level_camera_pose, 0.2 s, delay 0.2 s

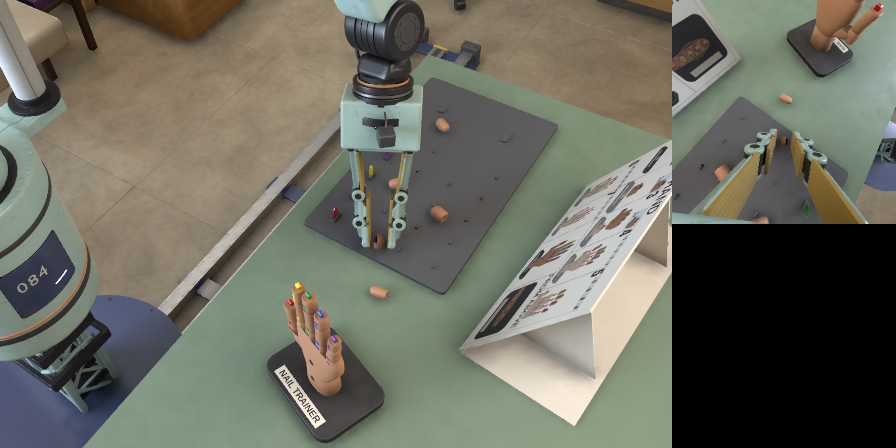R 30 922 729, -3 94 -34, -99 1 11, 29. Base. Camera 968, -4 78 63, 100 5 0
R507730432497594466401501511029 B500500500

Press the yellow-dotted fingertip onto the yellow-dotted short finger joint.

R507731432497594466401501511008
